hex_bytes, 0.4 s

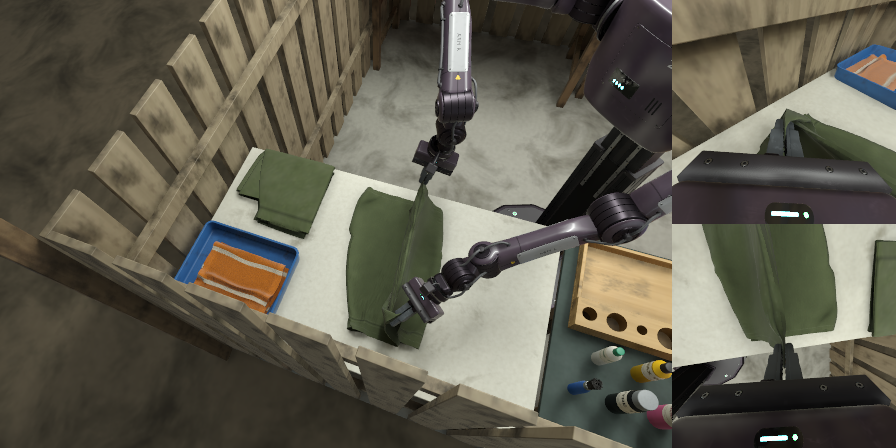R 161 1024 655, -22 97 -5, -91 -18 36, 4. L 51 1093 263, -77 48 -41, -44 6 90, 2. Base. Camera 1211, -8 89 45, 100 9 0

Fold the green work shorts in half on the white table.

8037CC7F7800800800F197EC7D87DB800800800FFF8147F27FA
